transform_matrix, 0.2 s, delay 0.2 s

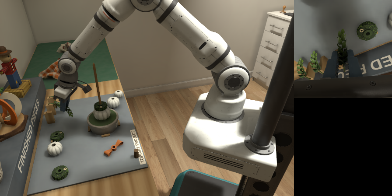R 684 215 128, 33 7 -94, -22 98 0, 15. Base. Camera 41 760 668, 35 -76 -55, -91 -41 -2
matrix: -0.919 -0.217 0.330 0.684 -0.205 0.976 0.070 0.215 -0.338 -0.004 -0.941 0.128; gripper: 0.015
base: 0.000 0.000 0.000

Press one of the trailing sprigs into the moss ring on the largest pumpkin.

matrix: -0.903 0.319 0.289 0.586 0.304 0.948 -0.098 0.229 -0.305 -0.001 -0.952 0.143; gripper: 0.013
